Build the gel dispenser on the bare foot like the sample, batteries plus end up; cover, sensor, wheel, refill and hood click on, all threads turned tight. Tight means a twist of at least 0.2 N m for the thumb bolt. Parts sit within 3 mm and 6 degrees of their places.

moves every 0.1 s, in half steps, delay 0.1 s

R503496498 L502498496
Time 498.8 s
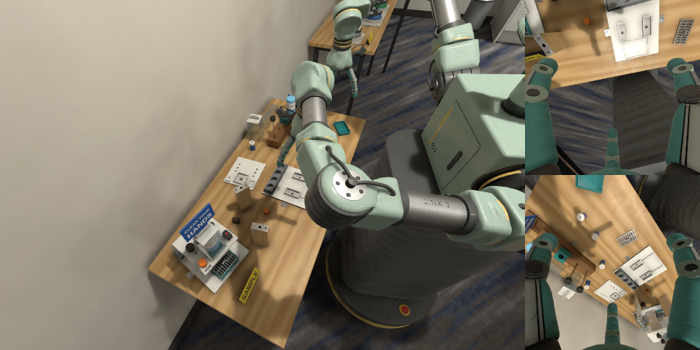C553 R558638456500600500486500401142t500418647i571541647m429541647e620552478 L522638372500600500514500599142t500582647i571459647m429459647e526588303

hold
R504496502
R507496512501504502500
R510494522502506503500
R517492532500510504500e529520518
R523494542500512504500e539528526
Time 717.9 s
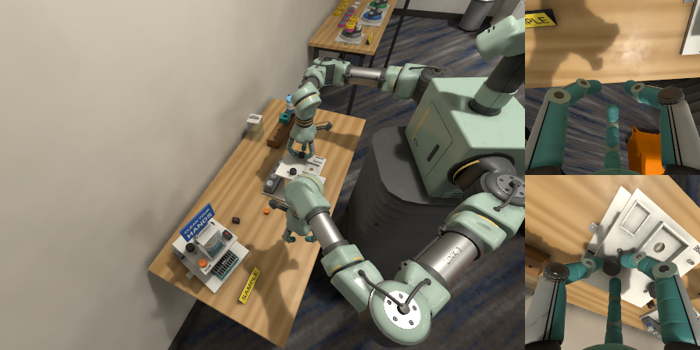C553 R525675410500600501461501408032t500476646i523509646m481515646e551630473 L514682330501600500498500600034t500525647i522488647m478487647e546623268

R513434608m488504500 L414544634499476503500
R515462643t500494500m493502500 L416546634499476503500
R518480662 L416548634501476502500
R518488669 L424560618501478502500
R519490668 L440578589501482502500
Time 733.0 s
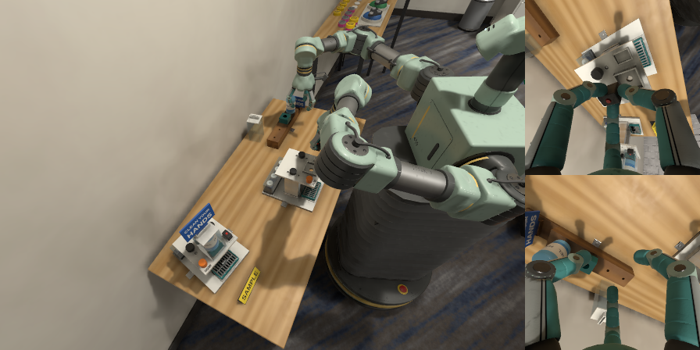C553 R531672479500600500461500408063t500460646i535520646m466520647e592623512 L540661402473596512587529460017t500516645i515492646m486493645e534594327

L518588504
L506554499
L504526498
hold
hold
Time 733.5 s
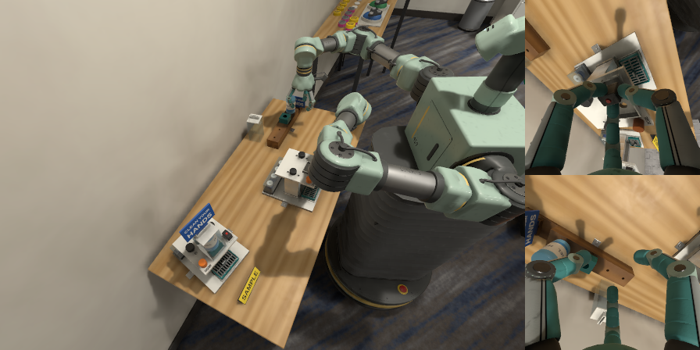C553 R531672478500600500461500408063t500460646i535520646m466520647e592623512 L543674404474596513586529459017t500516645i515492646m486493645e532604333

hold
hold
hold
L499504498500500496500
L496508500498500492500
L496510500498500492500
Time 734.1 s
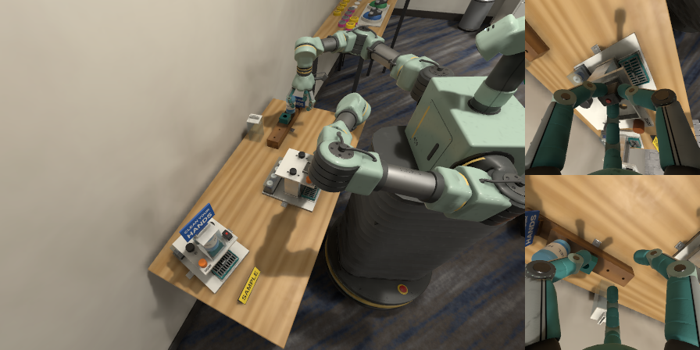C553 R531672479500600500461500408063t500460646i535520646m466520647e592623512 L543675404475596513587528459017t500516645i515492646m486493645e532604333

L497508499
L499508498
L501508497t500491496i485506492m516506492
hold
hold
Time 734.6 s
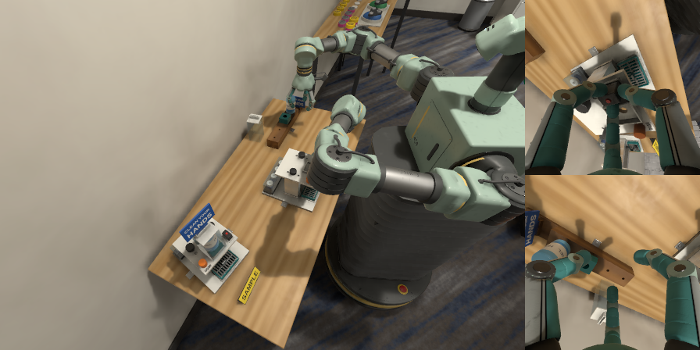C553 R531672479500600500461500408063t500460646i535520646m466520647e592623512 L542677404478597512587525458017t500516645i515492646m486492645e532607332

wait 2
L502500499t500484492i477511485m524511485
L502502499t500478488i470515478m530515477
Lt500478487i469515477m531516476
hold
L501500497
hold
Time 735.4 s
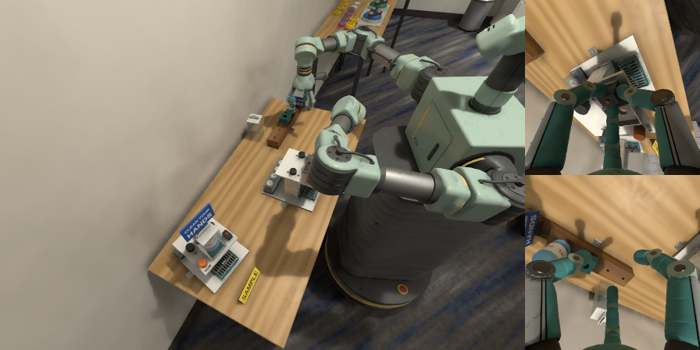C553 R531672479500600500461500408063t500460646i535520646m466520647e592623512 L542678404478597512587525458015t500514644i514492645m487492645e532607332

Lt500480488
hold
L501504497
L501514497
L501522497
L501530497
L501534497t500480488i471517478m529517478
hold
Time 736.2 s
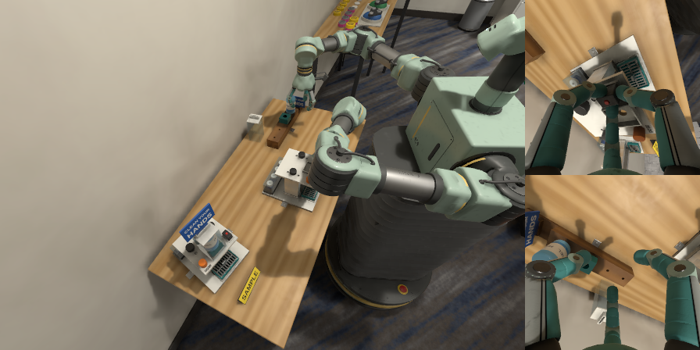C553 R532671478500600500461500408063t500460646i535520646m466520647e592623512 L542678404477596513587526459014t500513643i514491645m487492645e531608332

L497524499
L497510499e497512499
L497502499e498510501
hold
L499502498
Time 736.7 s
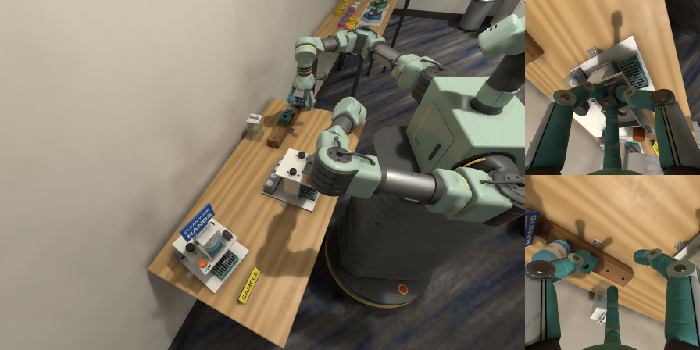C553 R531672479500600500461500408063t500460646i535520646m466520647e592623512 L542679404477597512587526458014t500513643i514492645m487492645e531608332

hold
hold
hold
R496486497500486500500 L499500498t500485492i477513485m523513485
R487478496500470500500 L499498498t500495498i491505496m509505496
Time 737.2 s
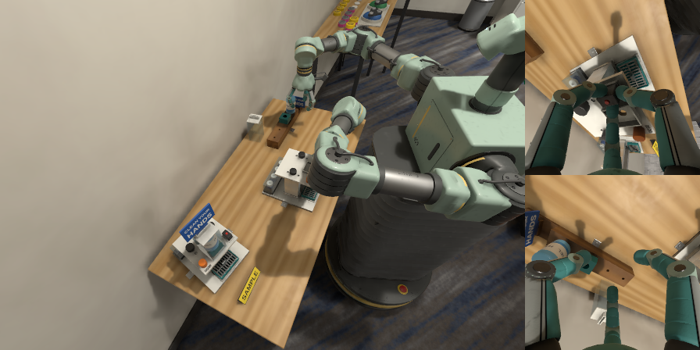C553 R531672479500600500462500408063t500460646i535520646m466520647e592623512 L542678404478597512587525458014t500513643i514492645m487492645e531608332

R473482491500448500500 L499496498t500501500i501500500m499500500
R462492488500428500500 L499494498t500501499i502499500m498499500
R455504487500412500500 Lt500502499i502498500m498498500
R453510488500402500500 L501490497t500503500i503498500m497498500
R454512490500396500500 L501472497t500507501i505496500m494496500
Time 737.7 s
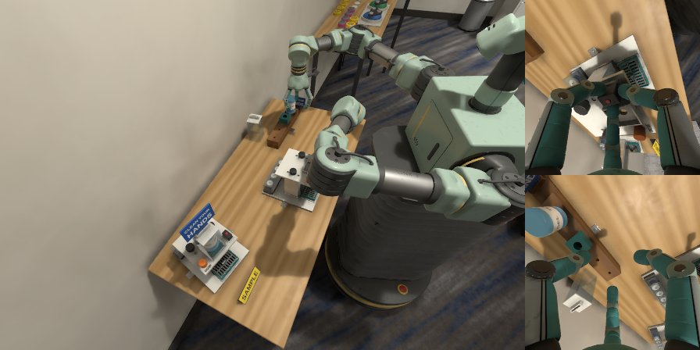C553 R525670477501600500504500400063t500460646i535520646m466520647e587620509 L542678404478597512587525458021t500518644i517491645m484491645e531608332

R454514494501394502500 L502450495500498500500t500509502i505496501m494496501
R457516500499394503500 L498422474499492498500t500506502
R460518510499394503500 L493408447497486495500
R464520518500394500500 L483424403496476493500
R471520526501394502500 L477452363496466488500e507480370
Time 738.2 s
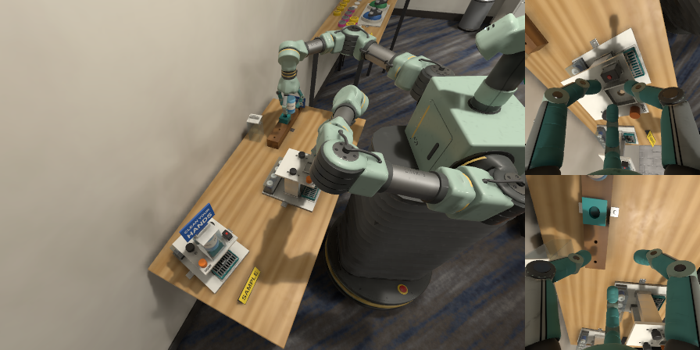C553 R515674478500600499570500429063t500460646i535520646m466520647e581619505 L541666399478597510590524462035t500526646i522487646m478487646e533600329

R479520533501394502500 L472478337495460487500e510500346
R487518540501394502500 L468490325497458486500e521512336
R497516547500392500500 L468494325497458486500e534512331
R503516550500392500500 L470496324497458486500e548514336
R507516548500394500500 L470496324497458486500e560514343
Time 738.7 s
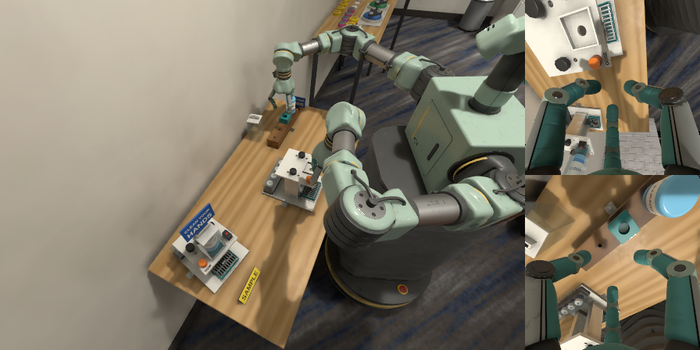C553 R511679485500600500600500496063t500460646i535520646m466520647e579618504 L534662367486599503598515488036t500526646i522487646m478487646e536598298

R510518545501394502500 L469496322497458486500e572514348
R510524540501394502500 L467494323500458487500e581518357
R509532534501394502500 L468498325500458487500
R506542524500398500500 L471514339501462488500
R506552515500406500500 L476532362501466488500
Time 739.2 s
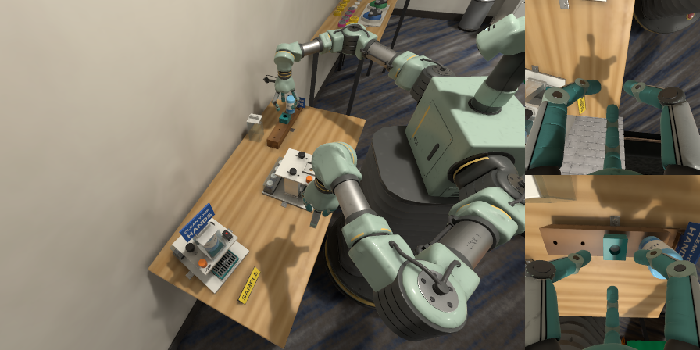C553 R513684494500600500576500565063t500460646i535520646m466520647e582618506 L527662331495600500598505517036t500526646i522487646m478487646e550602267

R504558507500428500500 L484548405501476493500
R502554504500452500500 L493554447500484496500
R503538501 L499542480
hold
hold
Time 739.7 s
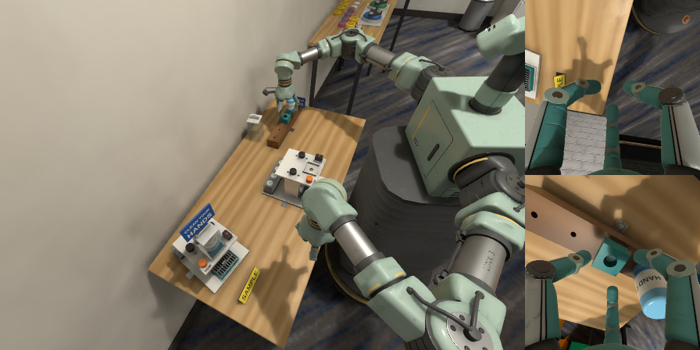C553 R513694496500600500545500590063t500460646i535520646m466520647e582622506 L524671316500600500595500531036t500526646i522487646m478487646e560608254

hold
hold
R501512497501500502500 L502498499
R503526496
R503536496
R503536496t500504500i496498500m504498500
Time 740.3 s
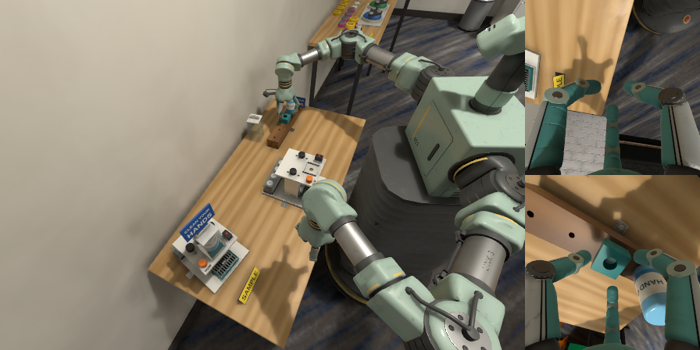C553 R513697496500600500544500590063t500460646i535520646m466520647e582623506 L524671316500600500595500531036t500526646i522487646m478487646e559609254

R501526497t500511500i490495500m509495500
Rt500504499i495498499m505497499
Rt500502500i498499500m502499500
Rt500501500i498499500m502499500
Rt500508499i491495498m509495498
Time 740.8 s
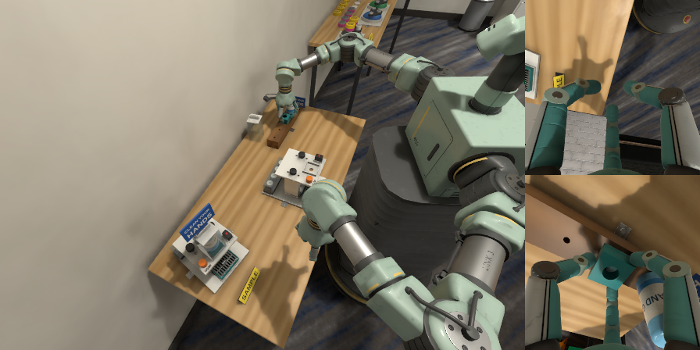C553 R513702495500600500544500590052t500466646i530517646m470517646e581626506 L524671316500600500595500531036t500526646i522487646m478487646e559609254

Rt500512497i485491495m515492495
Rt500514495i482490493m518490493
R504494500
R504476500t500512496
R502452499
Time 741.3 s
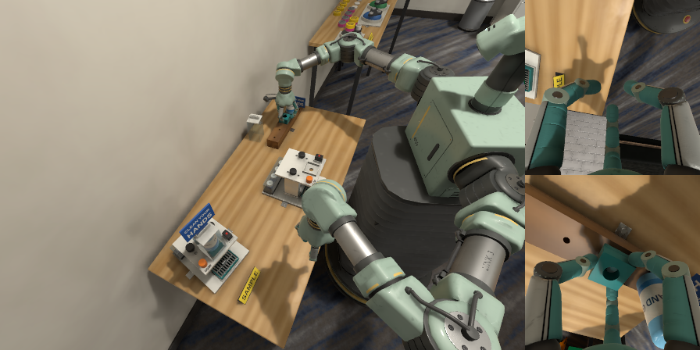C553 R513702495500600500544500590047t500470646i529516646m472516646e581626506 L524671316500600500595500531036t500526646i522487646m478487646e559609254

R502420499
R503396494
R509378469
R514372436
R523390396
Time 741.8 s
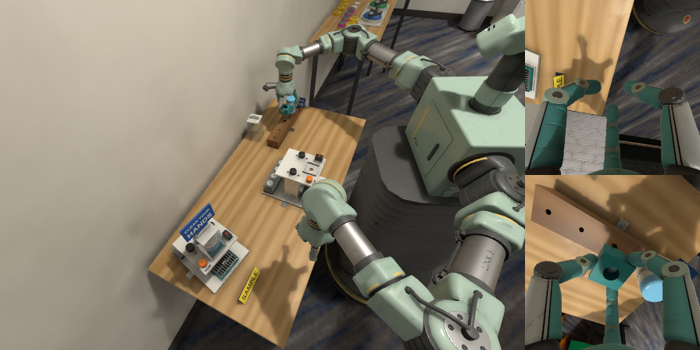C553 R514684493499600500544500590047t500470646i529516646m472516646e583619507 L524671316500600500595500531036t500526646i522487646m478487646e559609254

R529416361
R535442338
R537456328
R539462327
R541462326i482492494m517492494
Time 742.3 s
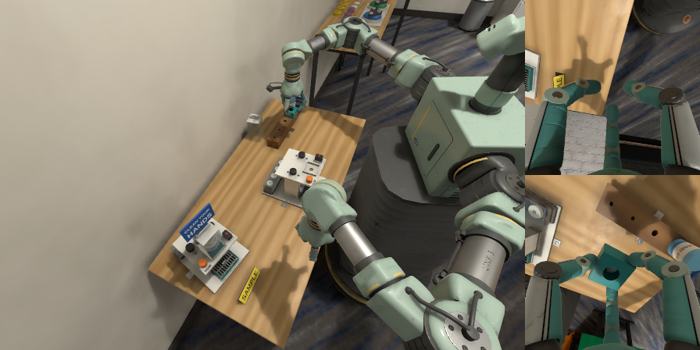C553 R519670464499600501544500590047t500470646i528516646m472516646e579611504 L524671316500600500595500531036t500526646i522487646m478487646e559609255

R540462324
R540464324
R540464324
R538464325
R539464327
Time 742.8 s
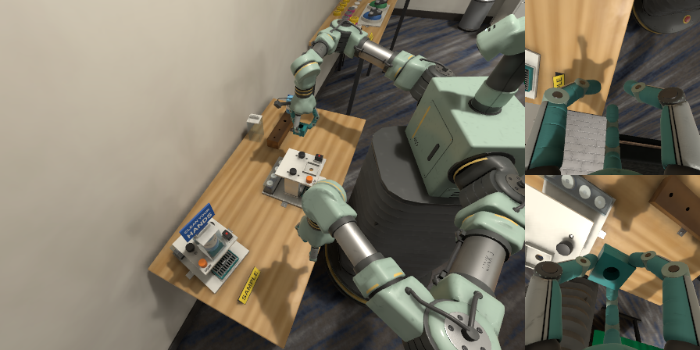C553 R526663428499600501544500590047t500470646i528516646m472516646e565606490 L524671316500600500595500531036t500526646i522487646m478487646e559609255

R539470331
R536498348
R530530376
R519554420
R511560460
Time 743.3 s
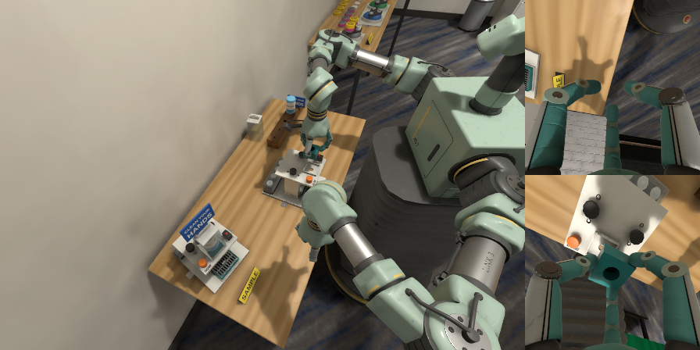C553 R532662397500600501544499590047t500470646i528516646m472516646e549605467 L524671315500600500595500531036t500526646i522487646m478487646e559609255

R505544488
Rm518492494
hold
R504500503500498500500
hold
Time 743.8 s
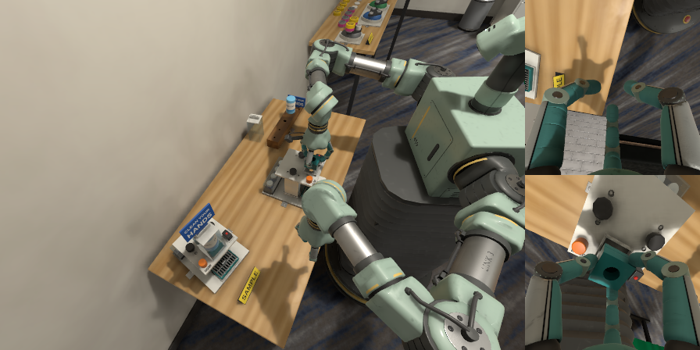C553 R533669394500600500544500590047t500470646i528516646m472516646e546610463 L524671316500600500595500531036t500526646i522487646m478487646e559609255

hold
hold
R502504504499500498500
R502514504500502496500
R502522504
R501524502
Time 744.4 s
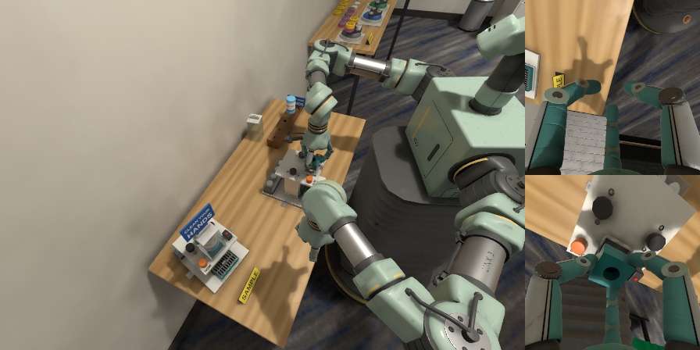C553 R533670394501600500543499590047t500470646i528516646m472516646e546611463 L524671316500600500595500531036t500526646i522487646m478487646e559609254

R501520502
R503514501
R503510501i482492493m519493493
R503508501
R501506502
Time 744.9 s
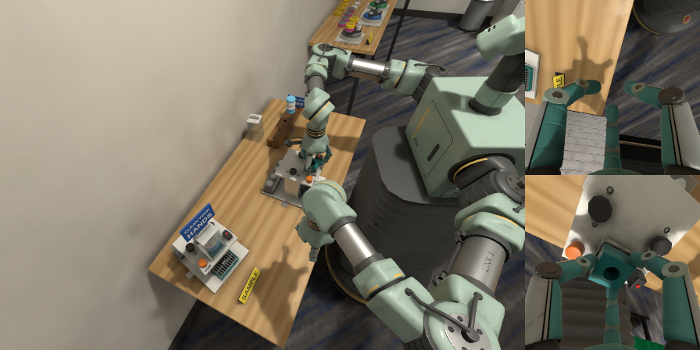C553 R533675394502600500544499590047t500470646i528516646m472516646e546614463 L524671316500600500595500531036t500526646i522487646m478487646e559609254

hold
hold
R504498503
hold
hold
R503502501t500519493i472487487m528486487
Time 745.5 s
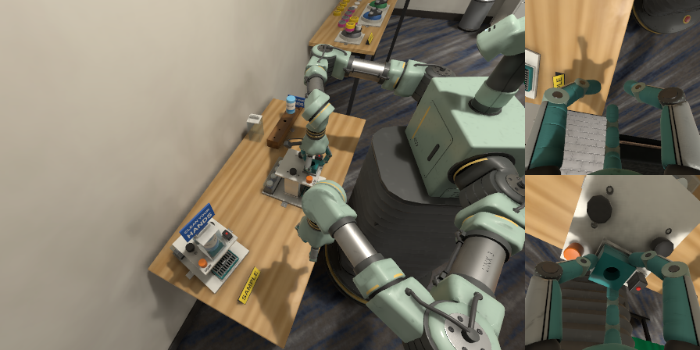C553 R533676394502600500544499590047t500470646i528516646m472516646e546615463 L524671316500600500595500531036t500526646i522487646m478487646e559609254

R503508501t500518493i473487488m526486488
Rt500506498i491495497m509495497
Rt500498500i501500500m499501500
Rt500497500i502501500m498501500
Rt500496500i503502500m497502500
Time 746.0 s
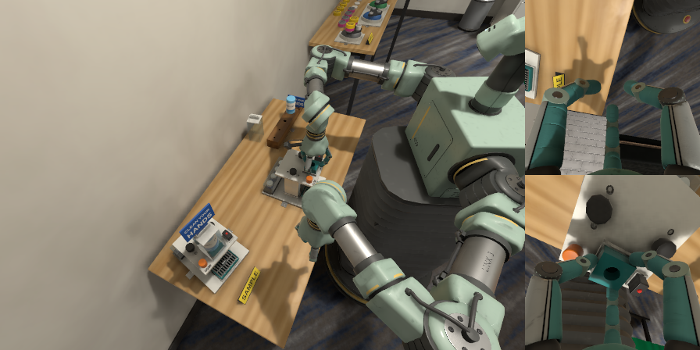C553 R533677394502600500544499590050t500469646i530517646m471517646e546616463 L524671316500600500595500531036t500526646i522487646m478487646e559609254

Rt500496500i503502500m497502500
Rt500494500i504503500m496502500
R501498502i502501500m498502500
Ri501501500
Rt500498501
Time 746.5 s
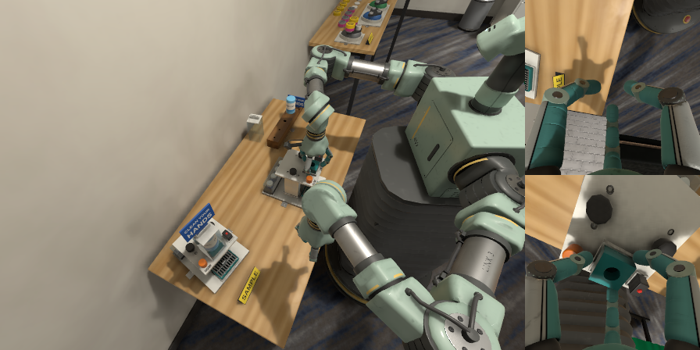C553 R533677394502600500544499590061t500462646i534519646m467519646e546616463 L524671316500600500595500531036t500526646i522487646m478487646e559609254

hold
Rm499500500
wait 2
R503492501
R503474501
R503450505
R499424528
R496412558t500501500m501499500
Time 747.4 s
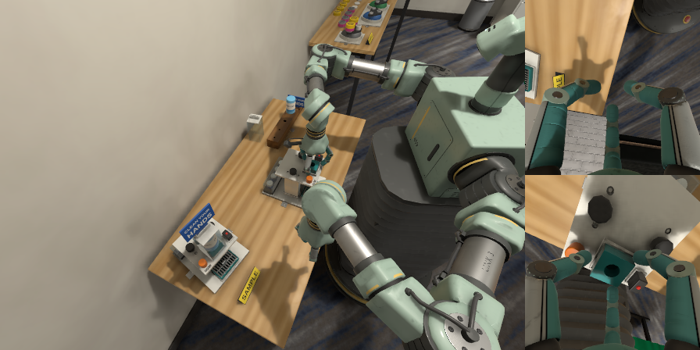C553 R533674394502600500544499590062t500461647i534519646m466520646e546613463 L524671316500600500595500531036t500526646i522487646m478487646e559609254

R492432606498502501500t500505499i495497499m505497499
R489464643500504500500t500501500i500500501m500499500
R484492670500504500500m500500501
R485504679500504500500m499501500e589510625
R484508682500504500500
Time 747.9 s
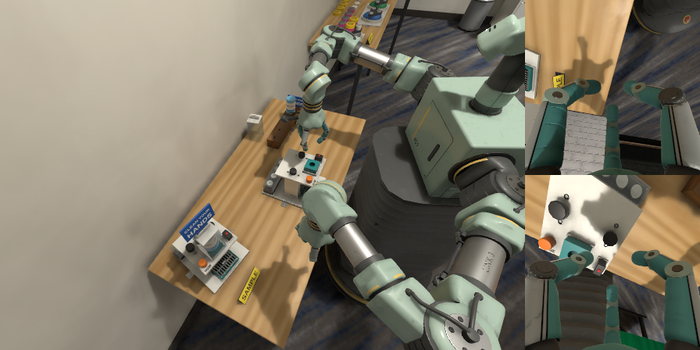C553 R531663415502600500545499589059t500463647i533519647m468518646e557606480 L524671316500600500595500531036t500526646i522487646m478487646e559609255

R486508681501506502500
R484508682i500500499
R484510682501504502500
R484510682501504502500
R483510680501504502500
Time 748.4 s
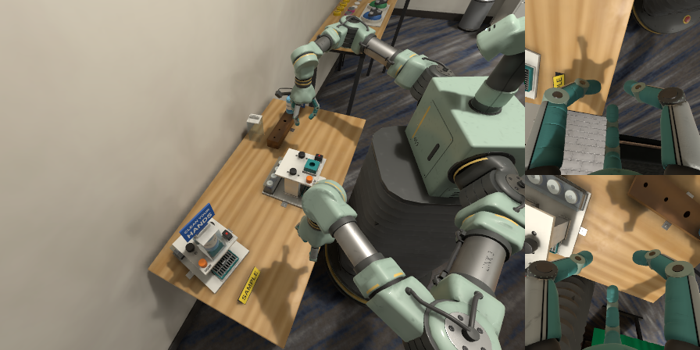C553 R527665452501600500548500588060t500462647i533519647m468519646e577608501 L524671316500600500595500531036t500526646i522487646m478487646e559609254

R483508680503506501500
R485510679
R485510679503504501500
R485514675501504502500
R487536653501504502500
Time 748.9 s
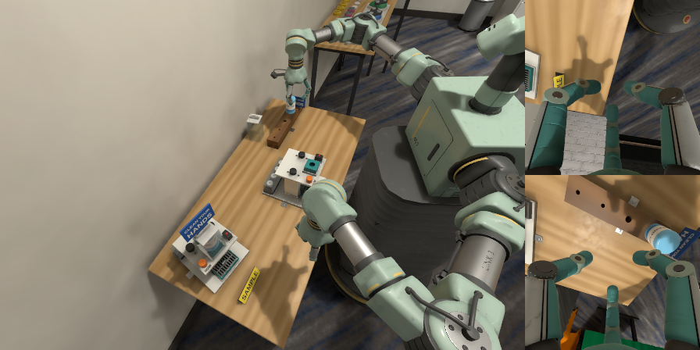C553 R523668488501600500551500586060t500462647i533519646m468519646e590610510 L524671316500600500595500531036t500526646i522487646m478487646e559609254

R492560624
R495574577
R500570538
R501546511
R503522501
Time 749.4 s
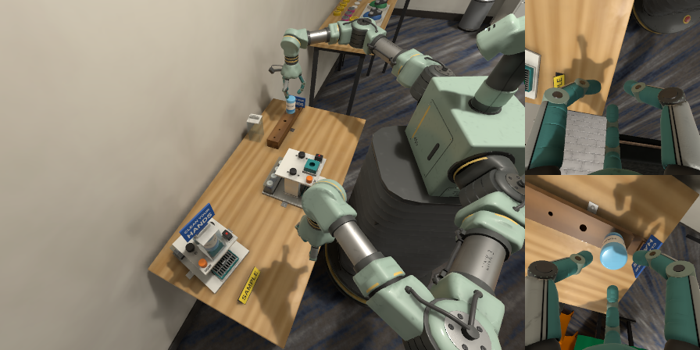C553 R521679512501600499553500585060t500462647i533519646m468519646e592616511 L524671316500600500595500531036t500526646i522487646m478487646e559609255

hold
hold
hold
R500512496
R500526496500502500500
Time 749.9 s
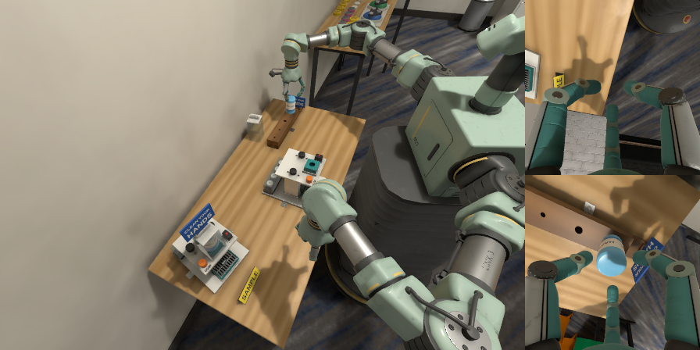C553 R521682512500600500553500585060t500462647i533519646m468519646e592617511 L524671316500600500595500531036t500526646i522487646m478487646e559609255

R502538495
R502538495t500505500i497498501m503498501
R503526496t500512500i490494501m510494501
Rt500512500i490494500
Rt500502499i497498499m503498499
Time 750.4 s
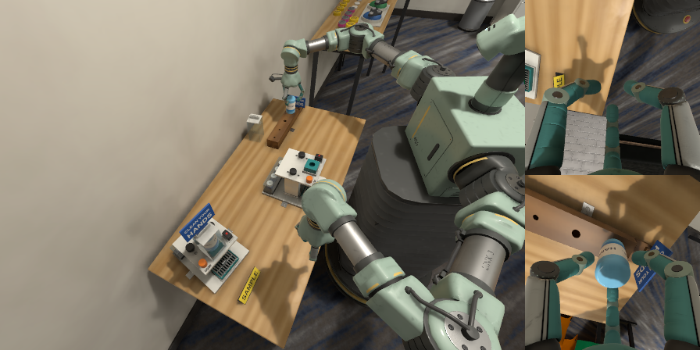C553 R521689512500600500553500585053t500467647i531518647m470517647e591620511 L524671316500600500595500531036t500526646i522487646m478487646e559609255

Rt500506498i493496497m508495497
Rt500510496i487493495m513492494
R502494499t500513495i484491493m516491493
R502476499t500513495i484491493m516490493
R503454496
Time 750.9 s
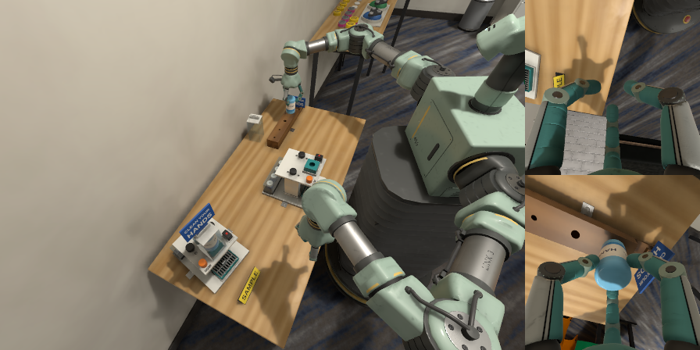C553 R521689512500600500553500585041t500472646i525514646m475515646e591620511 L524671316500600500595500531036t500526646i522487646m478487646e559609255

R503422485t500512496i485492494
R505402466
R509400426
R514414384
R519430353
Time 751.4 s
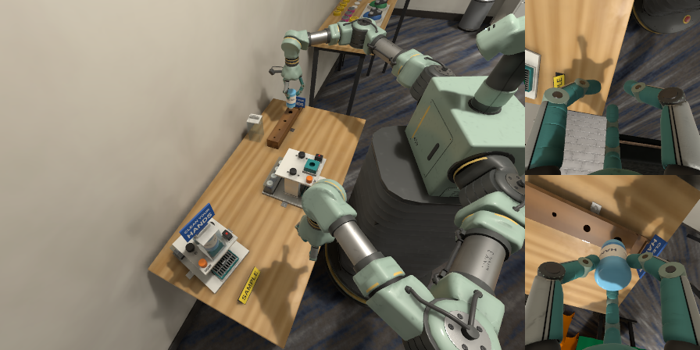C553 R521676507500600500553500585041t500473646i525514646m475515646e592614511 L524671316500600500595500531036t500526646i522487646m478487646e559609255

R519438341
R520444334500498500500
R520444334
R522446333
R520446334
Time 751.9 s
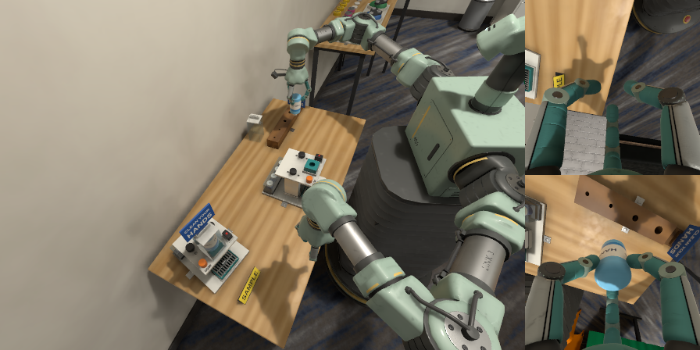C553 R524663476500600500553500585041t500473646i525514646m475514646e587609508 L524671316500600500595500531036t500526646i522487646m478487646e559609255

R520446334
R520446334
R522446333
R523446335
R521448336
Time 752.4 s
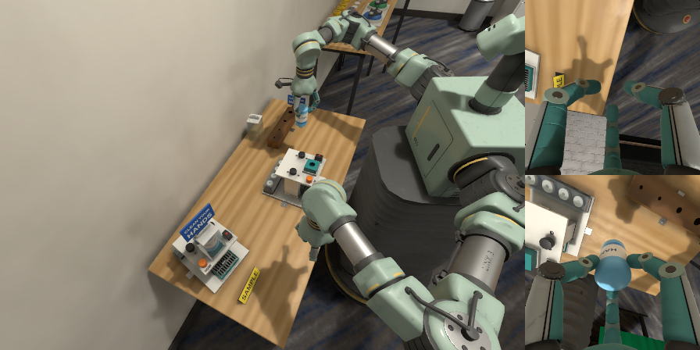C553 R528653442500600501553500585041t500473646i525514646m475514646e572602496 L524671316500600500595500531036t500526646i522487646m478487646e559609255

R521448336
R521448336
R520454339
R519484358
R517520385
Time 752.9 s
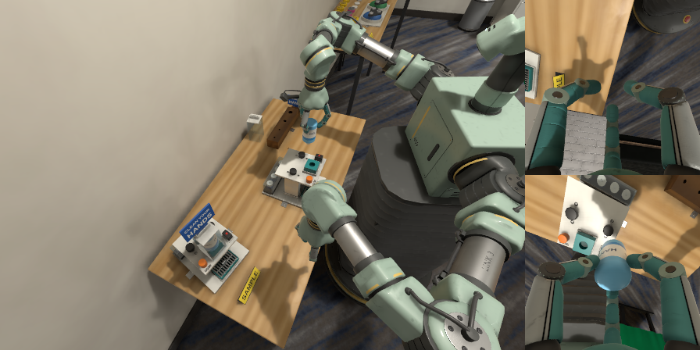C553 R531643409500600501553500585041t500473646i525514646m475514646e556594473 L524671316500600500595500531036t500526646i522487646m478487646e559609255

R512548428497498499500
R508554467
R504540491
R503520501
R504506503500500500500
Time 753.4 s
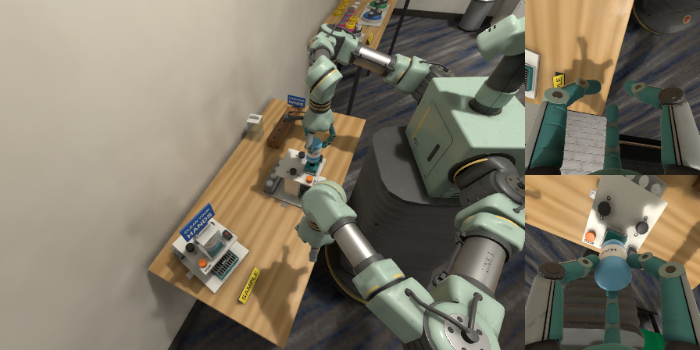C553 R532650393500600500552500585041t500473646i525514646m475514646e549599461 L524671316500600500595500531036t500526646i522487646m478487646e559609255

hold
hold
hold
hold
hold
R503496505
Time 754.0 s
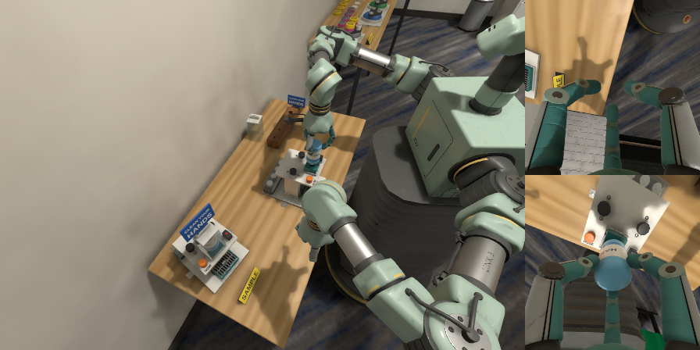C553 R533651393500600500552500585041t500473646i525514646m475514646e548599461 L524671316500600500595500531036t500526646i522487646m478487646e559609254

R503496505
hold
hold
hold
R504504503498500501500
R504508503
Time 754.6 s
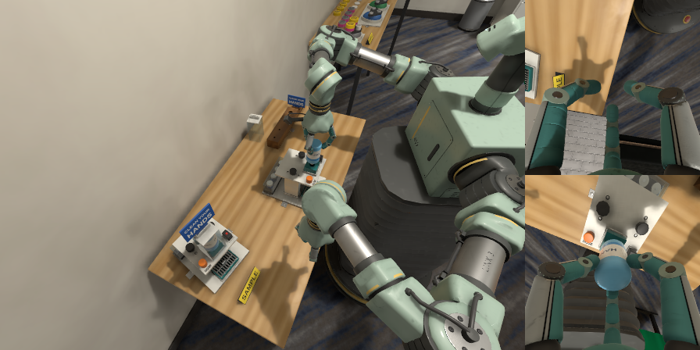C553 R533651394500600500552500585041t500473646i525514646m475514646e548599462 L524671316500600500595500531036t500526646i522487646m478487646e559609254

R504510503
R504510503498500501500t500512495i486491494
R503510501
R503510501
hold
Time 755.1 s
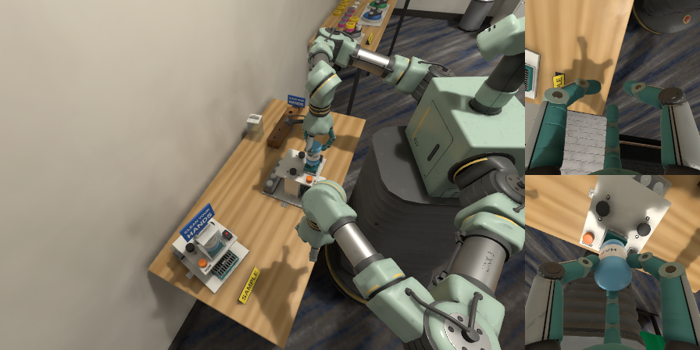C553 R533654394500600499552501585041t500473646i525514646m475515646e548601463 L524671316500600500595500531036t500526646i522487646m478487646e559609254

hold
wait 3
R504502503t500514494i483490493m519489491
R503508501t500516494i481489492m521488490
R503512501t500516493
R503512501i481488491
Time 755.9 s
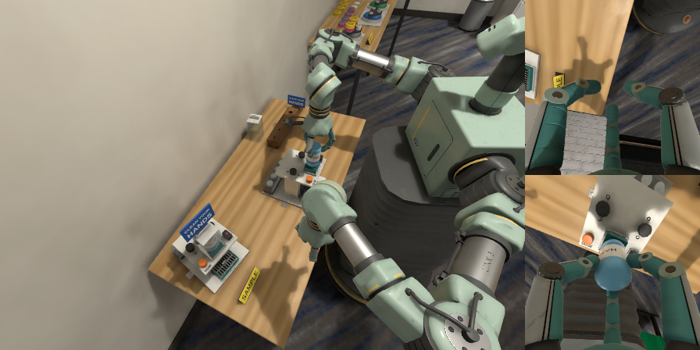C553 R533655394500600499552501585041t500473646i525514646m475515646e548603463 L524671316500600500595500531036t500526646i522487646m478487646e559609254

hold
hold
hold
R504510503
R504520503
R504528503i480489491m520487490
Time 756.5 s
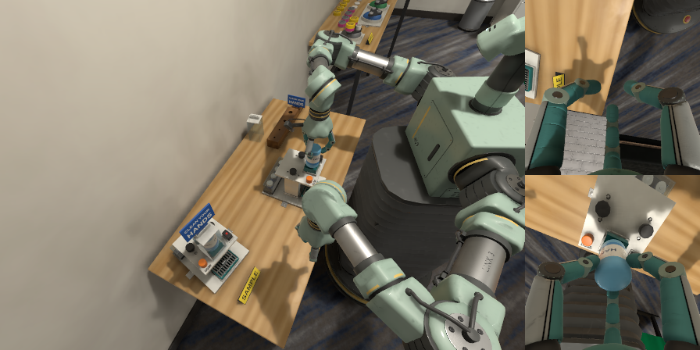C553 R533657394500600499552501585040t500473646i525514646m475515646e548604463 L524671316500600500595500531036t500526646i522487646m478487646e559609254

R502534504
R502534504
R502530504
R502516504
R502504504
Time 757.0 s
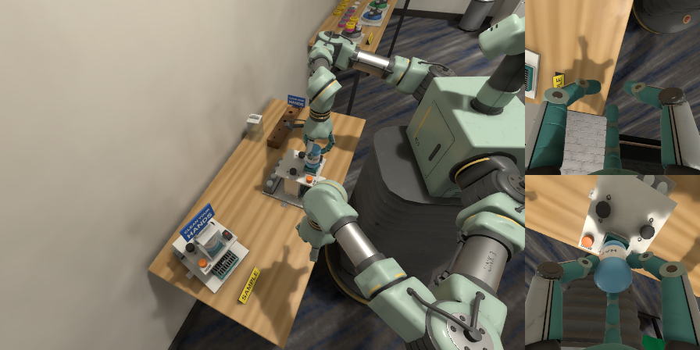C553 R533658393499600498552502585040t500473645i525514645m476515644e548605463 L525671316500600500595500531036t500526646i522487646m478487646e559609255

R502502504
R504502503
hold
hold
R504502503t500512496i484491494m516491494
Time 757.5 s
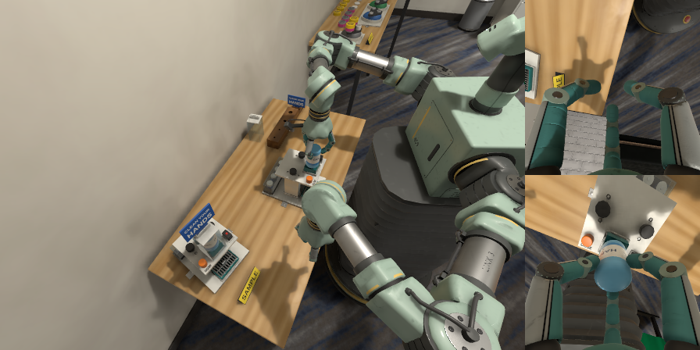C553 R533657394500600499552501586040t500473645i525514645m475515645e548604463 L524671316500600500595500531036t500526646i522487646m478487646e559609255

R504500503t500504499i494497499m505497499
R504498503t500499500i501500500m499500500
R504496503t500498500i502501500m498501500
Rt500497500i502502500m497501500
R503490501i502502500m498501500
R503472501
R500450504500502500500t500498500m499501500
R494422514499514498500t500497501i502501501m498501501
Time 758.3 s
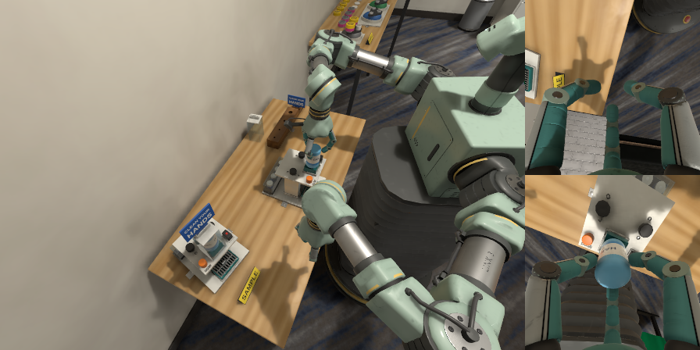C553 R533655394500600499552501585048t500469645i529516646m472516645e548603463 L524671316500600500595500531036t500526646i522487646m478487646e559609254

R483406532499532498500t500502501i498499501m502499501
R465430559497556499500t500509501i491495501m509495501
R447468584496578497500t500509498i488494497m511493497
R435504601496592497500t500502500i498499500m501499500
R432522607496598497500t500502500i498499500m502499500
